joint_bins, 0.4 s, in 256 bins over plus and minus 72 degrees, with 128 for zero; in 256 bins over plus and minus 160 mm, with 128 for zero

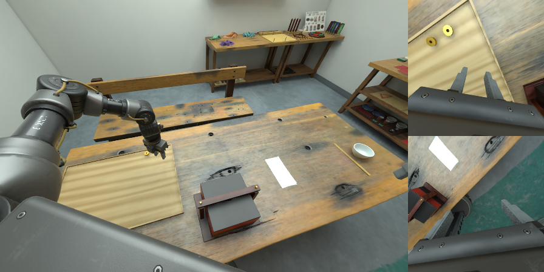R joints -25 132 20 113 -63 29 137, 433 -461 1209, 0 0 -100, 0 -100 0, 110. L joints 87 43 -124 92 -54 -3 -51, 503 375 885, 0 0 -100, -16 -99 0, 39. Torso joints 853. Base. Head 16 48. Camera 126 21 1548, 64 18 -74, 27 -96 0

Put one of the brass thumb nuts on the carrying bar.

128 128 128 128 128 128 128 255 118 130 131 89 132 145 116 91 127 128 128 128 128 128
